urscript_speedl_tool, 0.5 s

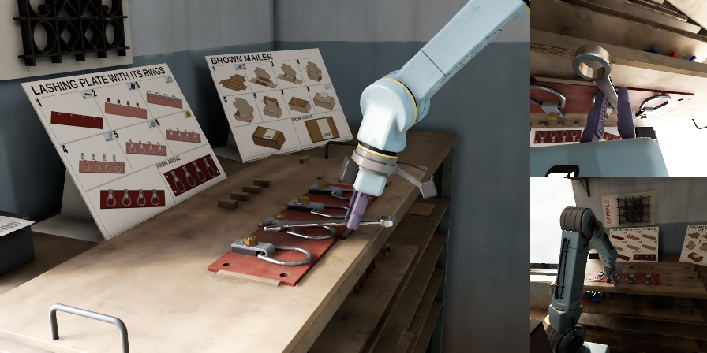R 134 315 882, -30 96 0, 2 1 -100, 16. Base. Camera 1187, 0 26 96, 100 2 0

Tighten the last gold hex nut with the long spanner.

speedl(in_tool([-0.003, 0.064, 0.009, 0.01, 0.02, 0.03]), a=5)
rq_move(255)
set_base([0.000, 0.000, 0.000])
